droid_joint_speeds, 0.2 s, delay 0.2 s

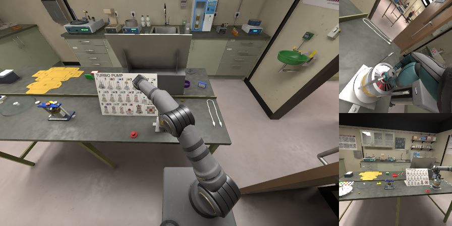R joints -36 50 -2 52 -26 107 135, 484 191 170, -2 -5 -100, -20 -98 5, 11, tips 14 23 104, 13 56 105, 5 38 53. Torso joints 570. Base. Head 0 50. Camera 17 160 688, 64 0 -77, 0 -100 0

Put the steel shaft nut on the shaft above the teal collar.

[0.00, 0.00, 0.00, 0.00, 0.00, 0.00, 0.00, 0.80, 0.000, -0.011, 0.001, 0.000, 0.011, 0.001, 0.000, 0.000, 0.000, 0.000, 0.000, 0.000, 0.00, 0.00, 0.00]
